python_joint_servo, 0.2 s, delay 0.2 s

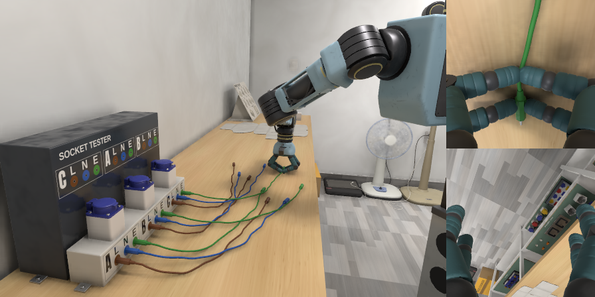R joints 146 69 -121 128 118 -97 -35, 345 -251 358, 0 0 -100, 0 100 0, 112, tips 19 -66 131, 19 66 131, -19 66 131, -19 -66 131. L joints 54 26 -72 65 60 -78 -88, 530 177 -9, -1 1 -100, 57 82 0, 0, tips 19 5 108, 19 -7 108, -19 -10 107, -19 11 107. Torso joints 750. Base. Camera -565 738 416, 93 -27 -26, -27 -96 0
right.servo_j([2.543, 1.197, -2.105, 2.226, 2.061, -1.686, -0.606])
right.gripper.move(0.112)
right.move_thumb(0.019, -0.066, 0.131)
right.move_index(0.019, 0.066, 0.131)
right.move_middle(-0.019, 0.066, 0.131)
right.move_ring(-0.019, -0.066, 0.131)
left.servo_j([0.940, 0.459, -1.261, 1.140, 1.053, -1.361, -1.531])
left.gripper.move(0.000)
left.move_thumb(0.019, 0.005, 0.108)
left.move_index(0.019, -0.007, 0.108)
left.move_middle(-0.019, -0.010, 0.107)
left.move_ring(-0.019, 0.011, 0.107)
torso.move(0.750)
base.move(0.000, 0.000, 0.000)

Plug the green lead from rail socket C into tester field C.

right.servo_j([2.546, 1.199, -2.104, 2.230, 2.062, -1.687, -0.603])
left.servo_j([0.916, 0.683, -1.212, 1.451, 1.085, -1.449, -1.413])
left.move_thumb(0.019, -0.003, 0.101)
left.move_index(0.019, 0.006, 0.097)
left.move_middle(-0.019, 0.001, 0.098)
left.move_ring(-0.019, -0.001, 0.098)
